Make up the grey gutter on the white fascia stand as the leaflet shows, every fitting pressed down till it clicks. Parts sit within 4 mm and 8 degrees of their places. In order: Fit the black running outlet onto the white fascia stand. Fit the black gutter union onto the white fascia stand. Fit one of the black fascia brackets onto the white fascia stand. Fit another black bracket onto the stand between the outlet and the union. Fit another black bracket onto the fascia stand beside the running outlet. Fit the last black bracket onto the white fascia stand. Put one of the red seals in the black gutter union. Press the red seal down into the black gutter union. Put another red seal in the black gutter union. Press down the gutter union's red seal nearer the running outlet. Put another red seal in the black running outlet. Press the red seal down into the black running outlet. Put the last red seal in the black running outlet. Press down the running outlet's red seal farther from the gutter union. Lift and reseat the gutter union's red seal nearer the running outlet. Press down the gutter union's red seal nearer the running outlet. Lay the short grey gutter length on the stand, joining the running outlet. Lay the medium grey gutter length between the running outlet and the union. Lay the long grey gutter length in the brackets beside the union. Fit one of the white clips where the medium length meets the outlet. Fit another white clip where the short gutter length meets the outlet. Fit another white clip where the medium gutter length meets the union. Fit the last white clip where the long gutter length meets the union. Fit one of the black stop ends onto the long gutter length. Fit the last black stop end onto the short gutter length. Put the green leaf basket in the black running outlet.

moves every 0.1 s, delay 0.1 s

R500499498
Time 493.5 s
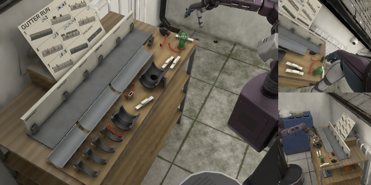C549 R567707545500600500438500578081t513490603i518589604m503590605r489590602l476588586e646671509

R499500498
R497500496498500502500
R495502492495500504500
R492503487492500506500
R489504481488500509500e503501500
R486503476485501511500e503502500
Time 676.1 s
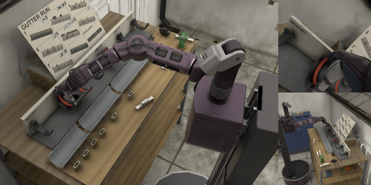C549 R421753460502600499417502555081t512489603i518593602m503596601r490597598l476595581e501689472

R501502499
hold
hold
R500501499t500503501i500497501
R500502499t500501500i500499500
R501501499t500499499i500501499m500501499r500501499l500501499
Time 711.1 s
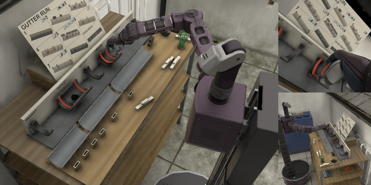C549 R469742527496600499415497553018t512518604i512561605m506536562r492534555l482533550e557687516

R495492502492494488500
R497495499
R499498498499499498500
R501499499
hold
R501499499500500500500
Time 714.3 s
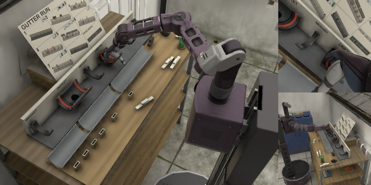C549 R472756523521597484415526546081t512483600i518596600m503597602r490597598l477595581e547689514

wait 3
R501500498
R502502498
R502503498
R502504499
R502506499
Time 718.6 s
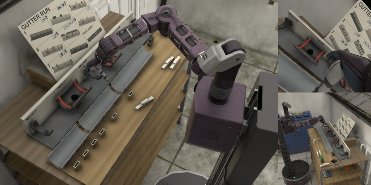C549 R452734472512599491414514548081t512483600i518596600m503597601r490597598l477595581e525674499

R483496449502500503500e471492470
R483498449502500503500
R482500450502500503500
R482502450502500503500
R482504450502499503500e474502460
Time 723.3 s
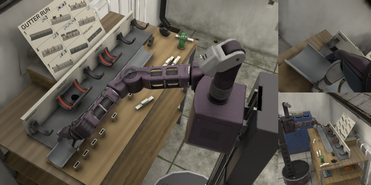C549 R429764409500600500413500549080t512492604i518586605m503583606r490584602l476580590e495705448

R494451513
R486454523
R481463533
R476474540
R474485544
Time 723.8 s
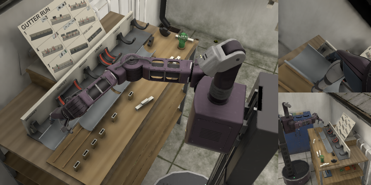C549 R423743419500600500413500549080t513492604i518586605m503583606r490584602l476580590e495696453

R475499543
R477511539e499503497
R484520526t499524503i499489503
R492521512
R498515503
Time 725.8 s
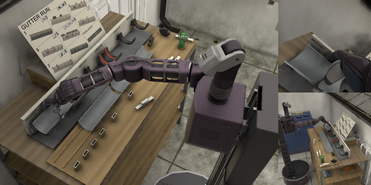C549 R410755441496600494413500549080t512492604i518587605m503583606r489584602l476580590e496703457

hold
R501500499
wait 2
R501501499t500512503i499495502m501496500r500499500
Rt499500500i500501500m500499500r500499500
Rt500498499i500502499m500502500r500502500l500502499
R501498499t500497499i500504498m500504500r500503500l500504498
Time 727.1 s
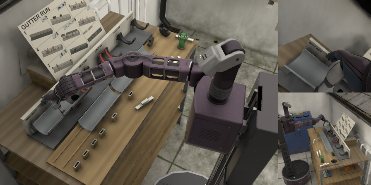C549 R413744443496600494413499549081t512484600i518594601m503595603r489595599l477590584e498695466

R545475522502500499500e525467549
R549487524e529465545
R550497525501500498500e531471540
R550505524501500497500e531479535
R549512524502500497500e531487532
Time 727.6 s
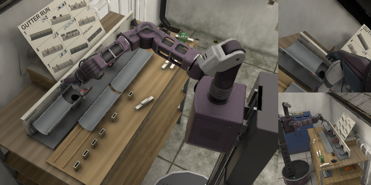C549 R435735454497600497413499549081t512484600i518594601m503595603r489595600l476592582e510681486

R547522523e529498529
R543531520501500498500e526510527
R534539515501500499500e518518520
R525543511501500499500e510522513
R514538505e503520506
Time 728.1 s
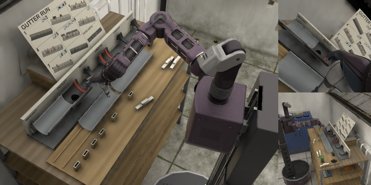C549 R457748466499600499413500549081t512484600i518594601m503595603r489595600l476592582e524682500

R506528502
R502515500
R501504499
hold
hold
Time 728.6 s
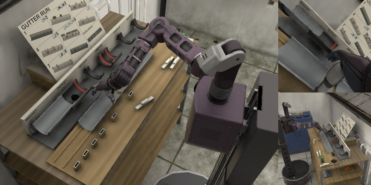C549 R461761467500600500413500549081t512484600i518594601m503595603r489595600l476592582e525689502

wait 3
R499500498
hold
hold
R501499499
hold
R501503499
R500510499
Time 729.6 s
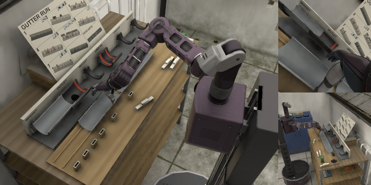C549 R461761467500600500413500549081t512484600i518594601m503595603r489595600l476592582e524690502

R500514499
R500514499
R501510499
R501504499
hold
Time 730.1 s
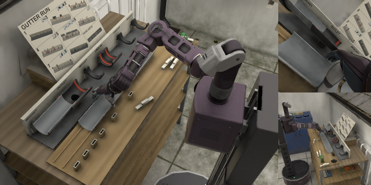C549 R461767467500600500413500549081t512484600i518594601m503595603r489595600l476592582e523693501

hold
R500500499t500503502i500498502m500493502r500493503l500495504
R500501499t500511504i500492504m500487502r500487503l501490506
Rt500511504i500490504r500488502
Rt500510502i500489502m500493501r500494500l500494504
Rt500499499i500502499m500500501r501500500l500499501
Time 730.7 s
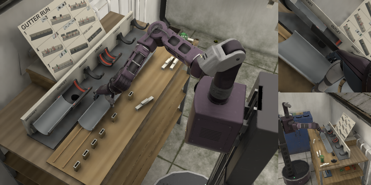C549 R461768467500600500413500549080t513491603i518585605m503584605r489584602l477583588e523694501

Rt500507501i500502500m500498501r500498500
Rt500515502i500497501m500496500r500497501
Rt500518503i500492502m500495500
Rt500517503i500491503m501492500r500496501l500499501
R500497499t500524503i500486502m501485499l500493503
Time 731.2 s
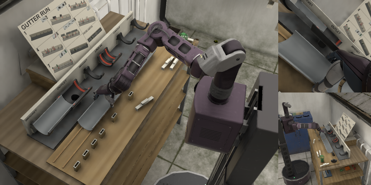C549 R461768467500600500413500549079t513494604i518586605m503584605r489584602l477582589e523694501

R500485499r500497500
R500471500m500487500e505480502
R500458503i499490502m500489500e509473504
R499451509r500497500l500499500e514472506
R496453521
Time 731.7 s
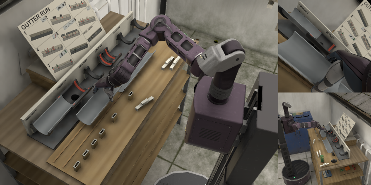C549 R460751469500600500413500549078t513492604i517584605m503582605r489583602l477576591e527684503

R493460532
R490471543r501496501l500503499
R489483549499500501500
R488494551e516503509
R488502552e510505506
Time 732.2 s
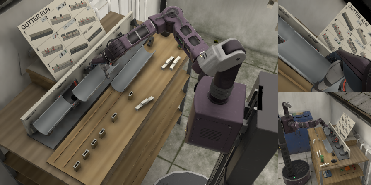C549 R455739493499600498413500549078t513492604i517584605m503582605r490583602l477577591e537680508

R489510549t499526503r500497500l499500500e504510504
R491517544500500501500e500514503
R493520531e498513501
R496519518
R499511507
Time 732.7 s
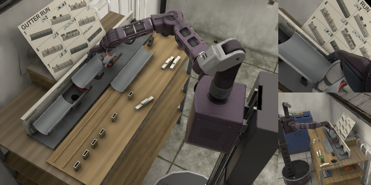C549 R451747513499600498413500549079t513492604i517584605m503582605r489583602l477576591e537686509

hold
hold
Rt498525503i500489502m501488500r501496501
hold
hold
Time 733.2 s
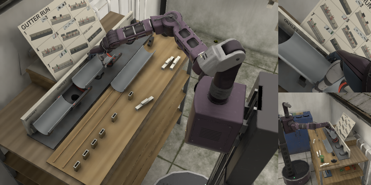C549 R451748514499600498413500549079t512492604i518584605m503582605r490583602l477576591e537687509

R500501498
R500503498499499500500r500497500
R500505499
R501508499
R501510498
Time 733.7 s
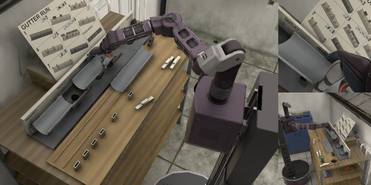C549 R450751514499600497412500548079t512491604i518584605m503582605r490583602l477576591e537688509

R501510498
R501509499
R501508499
R500504499
R501502498
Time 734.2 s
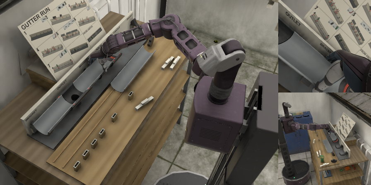C549 R450756514499600497412500548079t512491604i518584605m503582605r490583602l477576591e536691509

hold
R501500499
hold
Rt500526503i500491502r501496501
Rt500519503i500493501m500491500r501497501
R500501499t500506501i500497500m500497500r500499500
Rt500499499i500501500m500501500r500501500l500501500
Rt500497498i500503500m500503500r500504500l500503499
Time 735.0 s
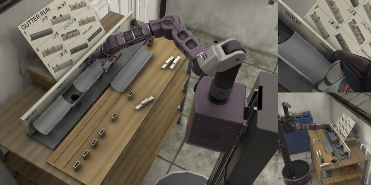C549 R450756514499600497412500548079t513491604i518584605m503582606r490583602l477576591e536691509

R501498499t500495497i500505499m500505500r500506500l500505498
R501487499t498492496i500509496m500512497r500511497l498517490
R503475499t500495498i500508496l500514492
R513471498t500499500i500505497
R524475498501500500500i500503498l500503498e525485509
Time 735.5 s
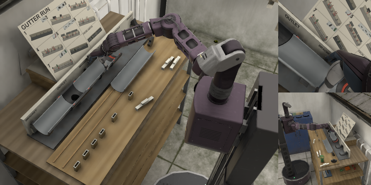C549 R451750514499600497412500548081t512483600i518592603m503594603r490594600l477591584e539688511

R535488499502501499500
R540501499502501498500
R531511498i500503498
R518515498
R507511499
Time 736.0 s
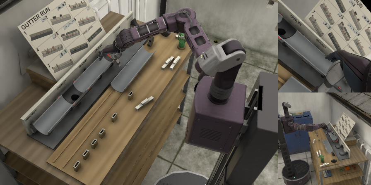C549 R467748514500600500413500549081t512484600i517591603m503595603r490595599l476592583e552687515

hold
hold
hold
B499496500
B497486500
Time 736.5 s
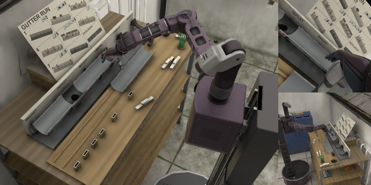C549 R469750514500600499413500549081t512484600i517591603m503595603r490595599l476592583e553688515

R501500500 B494472500
B491462501
B490457501
B491459501
B493469500
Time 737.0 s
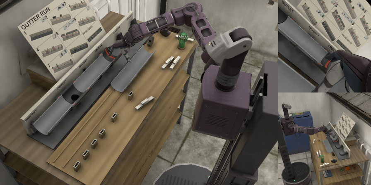C549 R478751530500600499413500549081t512484600i517591603m503595603r490595599l476592583e561688529

R498499495501500500500 B496483500
hold
hold
hold
hold
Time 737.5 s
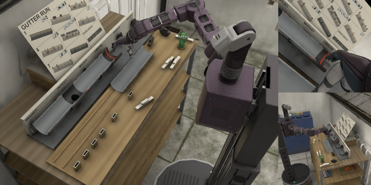C549 R480750534500600500413500549081t512484600i517591603m503595603r490595599l476592583e565688537

hold
hold
hold
hold
R511493499
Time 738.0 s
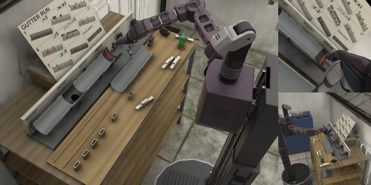C549 R481751534500600500413500549081t512484600i517591603m503595603r490595599l476592583e565688537

R523489500
R533492500
R537500499
R531515499
R521528499
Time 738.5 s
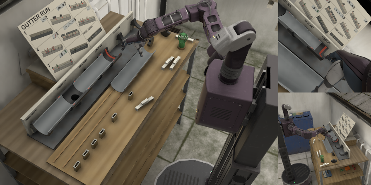C549 R495749535499600500413499549081t512484600i517591603m503595603r490595599l476592583e578690539

R511530499
R504524498
R501513499
hold
hold
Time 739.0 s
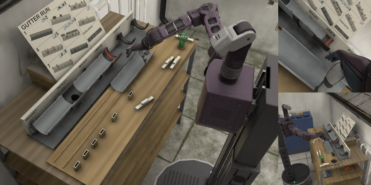C549 R499761535500600500413500549081t512484600i517591603m503595603r490595599l476592583e582694539

hold
R500507499
R500514499
R500515499
R500512499
R500507499
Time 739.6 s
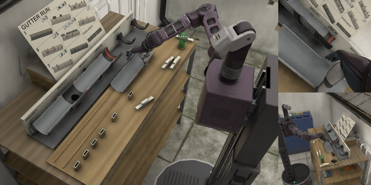C549 R499766535500600500413500549081t512484600i517591603m503595603r490595599l476592583e580696539

hold
hold
hold
R500500499t500511504i500494502m500487503r500488503l500493505
R500501499t500512504
Ri500495501r500490502
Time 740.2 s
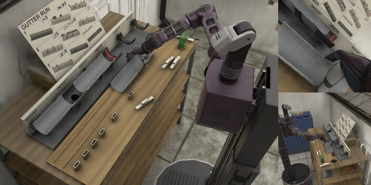C549 R499767535500600500413500549081t512486601i517589604m503593603r490593600l476591584e580696539

Rt500499499i500499500m501500500r500495500l500495503
Rt501507501i500495501m501500500
Rt501516503i500491502m500497500
R500500499t501521504i500491502
Rm500495500r500499500l500499501
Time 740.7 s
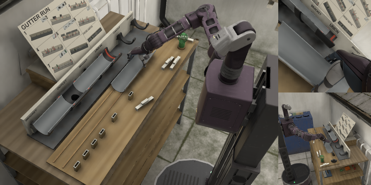C549 R499767535500600500413500549081t512490602i517584606m504583605r490582602l476582589e580696539

Rt500521503i500491502r500496501l500498501
R500498499
R500486499
R499472501
R498460509
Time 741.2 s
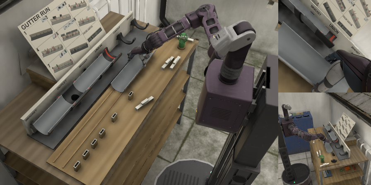C549 R499765535500600500413500549080t513491603i517584606m503581605r490582602l476580590e581696539

R495455520
R493458532
R491466540499500501500
R490471546
R490476549
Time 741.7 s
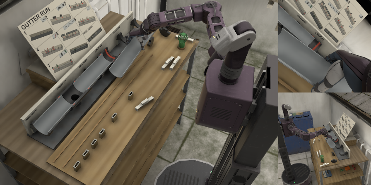C549 R496744551499600499413500549079t513491603i518584606m503582605r490582602l477580590e583691539

R489484550499500501500
R489492551e474494498
R490505547
R492517541
R495525526500501500500
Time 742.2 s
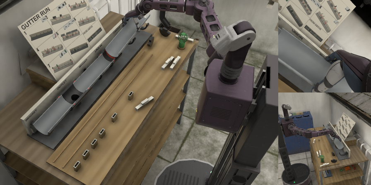C549 R491739575499600497413500548079t513491603i518584606m503582605r490582602l477580590e573689538

R498524511
R501514502
R501504499
hold
hold
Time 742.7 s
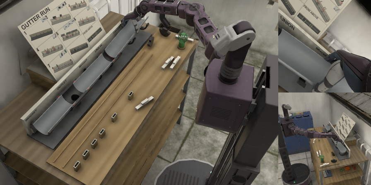C549 R489749582499600496413500549079t513491603i518584606m503582605r490582602l477580590e566694537

hold
hold
R501498498
hold
R501498497
hold
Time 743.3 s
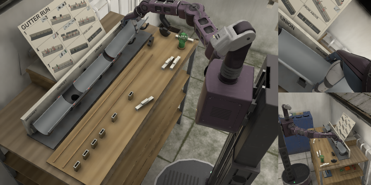C549 R489749582499600497413500549079t513491603i518584606m503582605r490582602l477580590e566694537

R501498498t499519503i499491502r501497500
hold
R501498499497499502500
R500498501493499505500
R500499501492500505500
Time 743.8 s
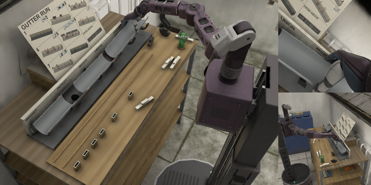C549 R489748582497600493413500549079t512491603i517584606m503582605r490582602l477580590e566695537

R501500500
R501503498
R501506498
R501509498
R501510499
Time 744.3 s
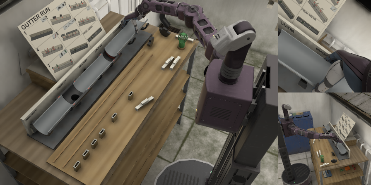C549 R489750583493599488413500549079t512491603i517584606m503582605r490582602l477580590e565697537

R501510498
R501508498
R501505498t501519503i499492502m501496501r500496501
R501502498
R501500498
